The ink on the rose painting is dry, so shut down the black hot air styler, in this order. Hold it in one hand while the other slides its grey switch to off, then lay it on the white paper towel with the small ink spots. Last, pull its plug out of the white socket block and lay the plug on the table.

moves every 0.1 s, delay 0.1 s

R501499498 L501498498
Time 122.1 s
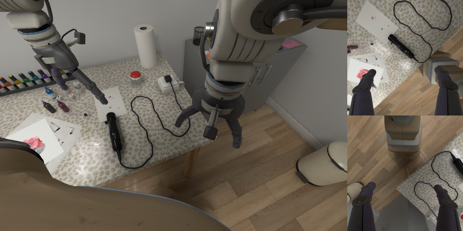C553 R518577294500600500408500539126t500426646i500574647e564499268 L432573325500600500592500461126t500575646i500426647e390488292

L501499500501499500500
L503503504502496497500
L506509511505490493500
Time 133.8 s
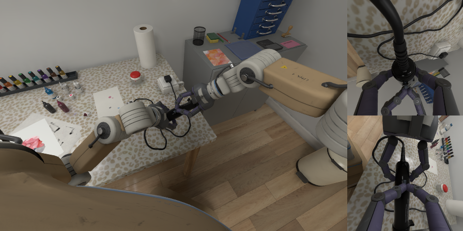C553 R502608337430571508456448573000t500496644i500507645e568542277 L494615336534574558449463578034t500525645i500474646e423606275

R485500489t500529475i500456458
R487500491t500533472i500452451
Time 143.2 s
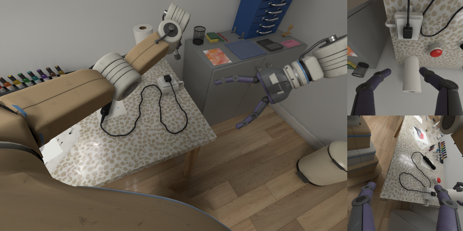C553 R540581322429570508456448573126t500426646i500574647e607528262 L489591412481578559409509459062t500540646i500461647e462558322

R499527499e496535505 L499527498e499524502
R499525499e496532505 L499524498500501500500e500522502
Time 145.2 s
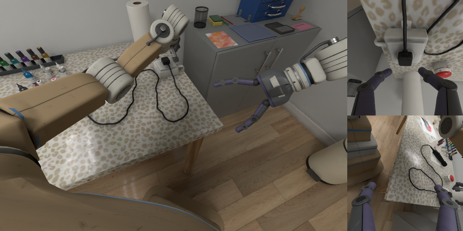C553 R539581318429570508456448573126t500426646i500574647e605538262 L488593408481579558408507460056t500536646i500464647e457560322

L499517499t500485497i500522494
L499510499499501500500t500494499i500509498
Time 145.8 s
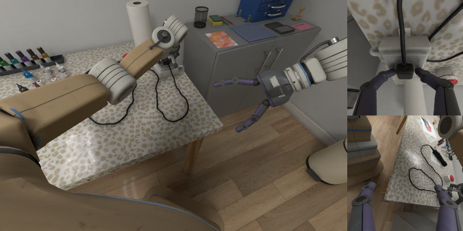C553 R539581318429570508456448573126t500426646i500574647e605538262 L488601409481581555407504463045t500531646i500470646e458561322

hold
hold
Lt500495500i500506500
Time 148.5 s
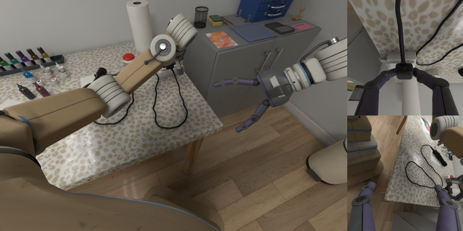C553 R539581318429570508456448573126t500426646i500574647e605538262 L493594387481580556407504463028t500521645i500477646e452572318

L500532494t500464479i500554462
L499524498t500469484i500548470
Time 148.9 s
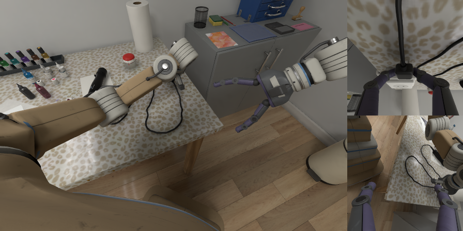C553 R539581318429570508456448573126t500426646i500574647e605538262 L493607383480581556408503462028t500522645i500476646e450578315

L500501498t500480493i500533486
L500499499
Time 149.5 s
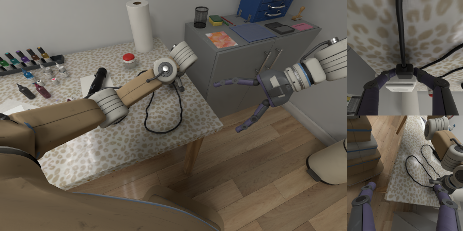C553 R539581319429570508456448573126t500426646i500574647e605538263 L493609383480581555408503462029t500523646i500477646e450578314

Lt500501500i500499500
Lt500503500i500497500
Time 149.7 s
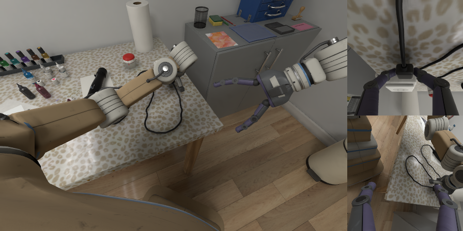C553 R539581319429570508456448573126t500426646i500574647e605538263 L493609383480581555408503462031t500524646i500476647e450578314

Lt500505500i500496500
Lt500513500i500488500
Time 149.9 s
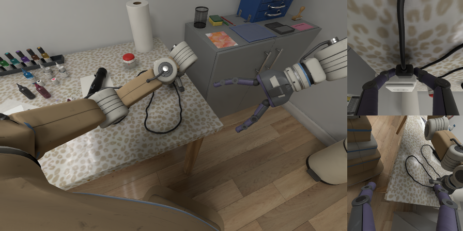C553 R539581319429570508456448573126t500426646i500574647e605538262 L493609383480581555408503462035t500526646i500474647e450578314

Lt500511500
Lt500507500i500493500
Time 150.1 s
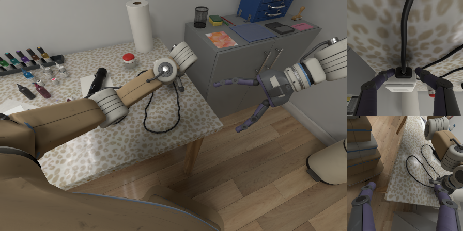C553 R539581318429570508456448573126t500426646i500574647e605538262 L493609383480581555408503462048t500533646i500468647e450578314

hold
hold
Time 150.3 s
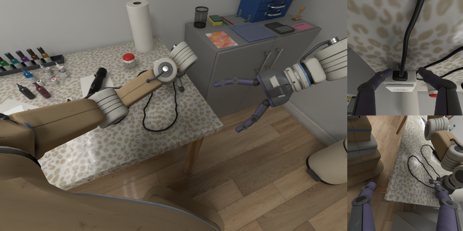C553 R539581318429570508456448573126t500426646i500574647e605538262 L493609383480581555408503462056t500537646i500464647e450578314

L499498499
L499494499
L499488499
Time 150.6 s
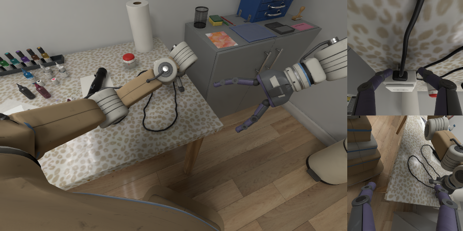C553 R539581318429570508456448573126t500426646i500574647e605538262 L493609383480581555408503462056t500537646i500464647e450578314

L500477498
L500469496
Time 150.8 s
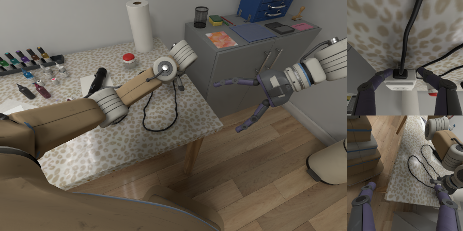C553 R539581318429570508456448573126t500426646i500574647e605538262 L493607383480581555408503462056t500537646i500464647e450578315

L500464494
L499463492
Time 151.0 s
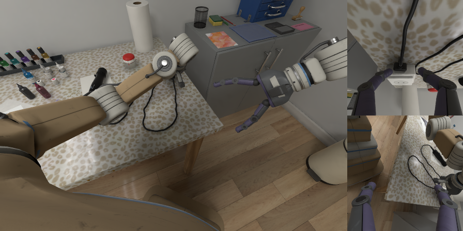C553 R539581318429570508456448573126t500426646i500574647e605538262 L493601383480581555407503462056t500537646i500464647e451576316

L499470491
L499479492
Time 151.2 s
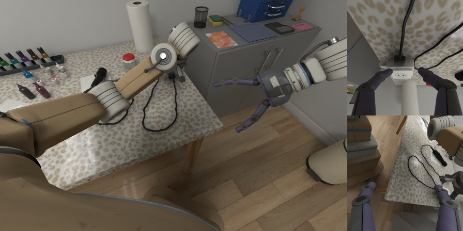C553 R539581318429570508456448573126t500426646i500574647e605538262 L493594381481581556407504462056t500537646i500464647e451574317

L500489495
L500495497
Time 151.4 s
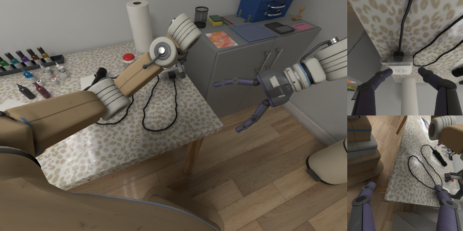C553 R539581319429570508456448573126t500426646i500574647e605538263 L493589380480581555407504462056t500537646i500464647e452573318

hold
hold
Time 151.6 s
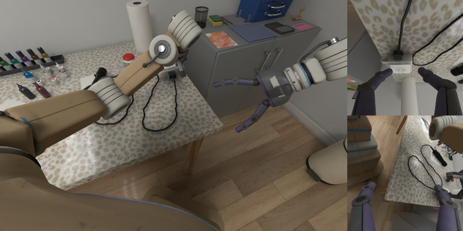C553 R539581319429570508456448573126t500426646i500574647e605538262 L493588380480581555408503462056t500537646i500464647e452572318

hold
hold
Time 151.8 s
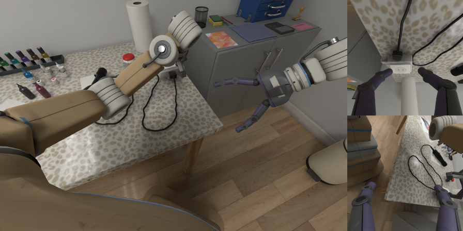C553 R539581319429570508456448573126t500426646i500574647e605538262 L493588379480581555408503462056t500537646i500464647e452572318

hold
L499499500
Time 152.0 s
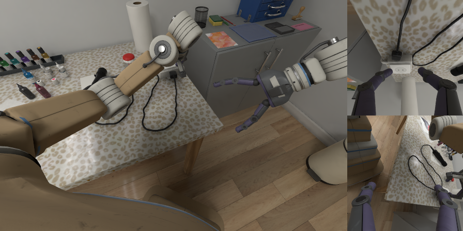C553 R539581318429570508456448573126t500426646i500574647e605538262 L493589379480581555408503462056t500537646i500464647e452572318

hold
hold
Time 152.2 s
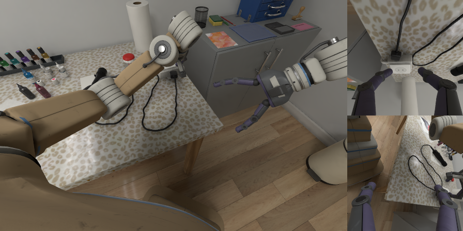C553 R539581319429570508456448573126t500426646i500574647e605538262 L493589380480581555408503462056t500537646i500464647e452572318

L499498499
hold
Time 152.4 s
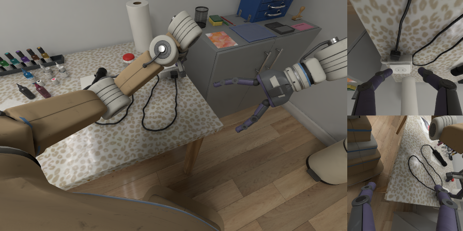C553 R539581318429570508456448573126t500426646i500574647e605538262 L493589380480581555408503462056t500537646i500464647e452572318

hold
hold
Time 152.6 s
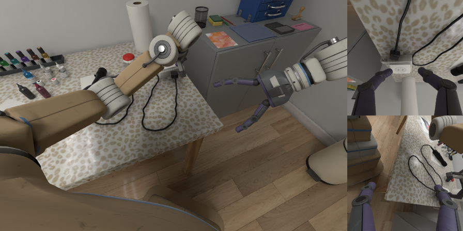C553 R539581318429570508456448573126t500426646i500574647e605538262 L493589380480581555408503462056t500537646i500464647e452572318

hold
hold
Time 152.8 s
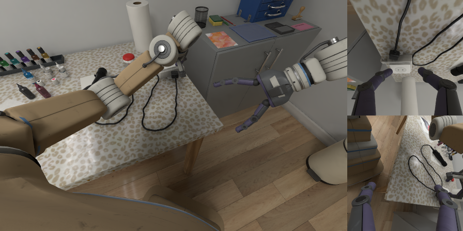C553 R539581319429570508456448573126t500426646i500574647e605538262 L493589380480581555408503462056t500537646i500464647e452572318

hold
hold
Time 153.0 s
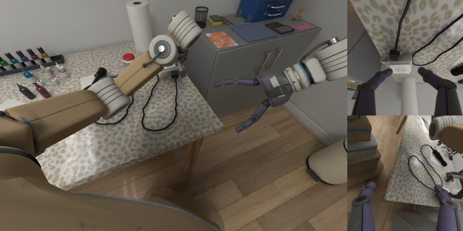C553 R539581319429570508456448573126t500426646i500574647e605538262 L493589380480581555408503462056t500537646i500464647e452572318

hold
hold
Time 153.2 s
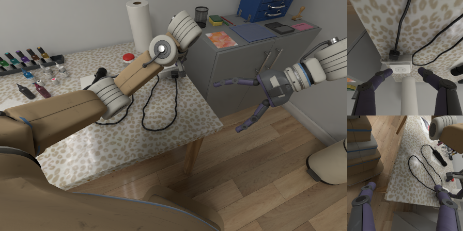C553 R539581319429570508456448573126t500426646i500574647e605538262 L493589380480581555408503462056t500537646i500464647e452572318

hold
hold
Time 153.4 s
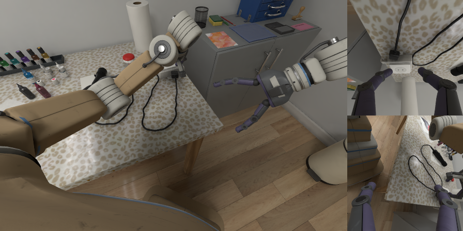C553 R539581319429570508456448573126t500426646i500574647e605538262 L493589380480581555408503462056t500537646i500464647e452572318

done
